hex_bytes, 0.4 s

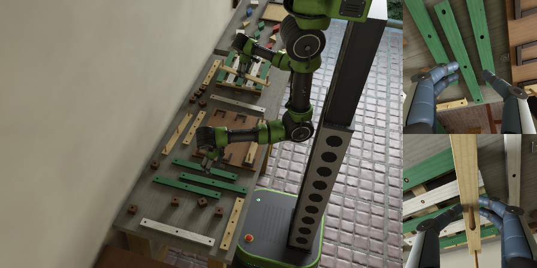R 231 1275 1757, 0 100 -1, -56 -1 -83, 25, tips 0 -20 144, 12 22 146, -12 22 146. L 50 1298 1124, -6 100 -1, 66 5 75, 42, tips 0 30 146, 12 -29 146, -12 -28 146. Base. Camera 2231, 0 70 71, 100 0 0

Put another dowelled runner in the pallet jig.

630CDD81A7FF82C1E5EB180080080080080080080080080046640681985D7E834FAAD800800800800800800800800800800800800
